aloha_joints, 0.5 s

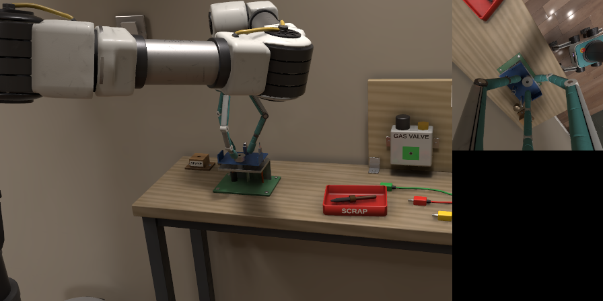R joints 75 39 -75 81 -102 93 92, 584 -168 106, 0 1 -100, -62 79 1, 35, tips 0 -24 199, 21 11 199, -20 13 199. Torso joints 421. Base. Camera -429 -867 597, 75 55 -37, 55 -83 -10
[1.313, 0.683, -1.303, 1.417, -1.787, 1.631, 1.604, 0.20, 0.000, -0.024, 0.199, 0.021, 0.011, 0.199, -0.020, 0.013, 0.199, 0.421, 0.000, 0.000, 0.000]

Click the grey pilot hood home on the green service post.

[1.401, 0.473, -1.288, 1.186, -1.804, 1.694, 1.812, 0.21, 0.000, -0.025, 0.199, 0.021, 0.012, 0.199, -0.022, 0.013, 0.199, 0.421, 0.000, 0.000, 0.000]
